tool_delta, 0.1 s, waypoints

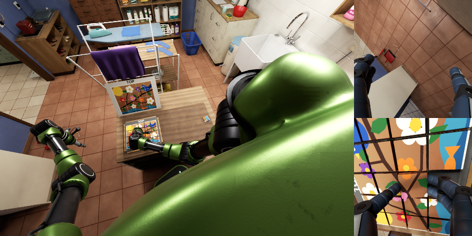R -277 905 327, -4 98 19, 23 19 -95, 44, tips 0 -30 145, 12 31 147, -12 31 146. L -689 773 265, -36 88 32, 66 48 -58, 126, tips 0 75 145, 12 -74 147, -12 -74 147. Base. Head -37 61. Camera 956, 0 88 48, 100 0 0

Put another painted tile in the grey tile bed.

R500500498499500501505t500498500i500503500m500503500 L500501499500501501500 B500500500 E500500
